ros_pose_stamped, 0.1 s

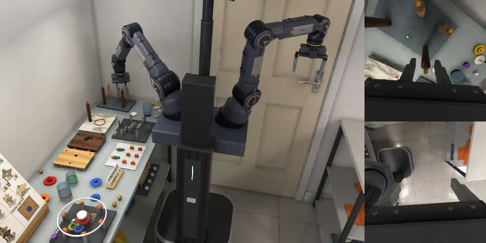R 150 -468 509, 0 0 -100, 0 -100 0, 110. L 364 590 136, 0 0 -100, 45 -89 0, 40. Base. Camera -1380 -196 1165, 81 18 -56, 22 -97 2
right_pose: {position: {x: 0.1497, y: -0.4684, z: 0.5093}, orientation: {x: -1.000, y: 0.000, z: 0.001, w: 0.001}}
right_gripper: {position: 0.1100}
left_pose: {position: {x: 0.3644, y: 0.5903, z: 0.1364}, orientation: {x: 0.973, y: 0.231, z: 0.002, w: 0.000}}
left_gripper: {position: 0.0398}
base: {forward: 0.0000, left: 0.0000, turn_left: 0.000}

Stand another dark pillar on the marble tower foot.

right_pose: {position: {x: 0.1496, y: -0.4684, z: 0.5093}, orientation: {x: -1.000, y: 0.000, z: 0.001, w: 0.001}}
left_pose: {position: {x: 0.3641, y: 0.5910, z: 0.1133}, orientation: {x: 0.973, y: 0.230, z: 0.003, w: 0.000}}
base: {forward: 0.0000, left: -0.0001, turn_left: 0.000}
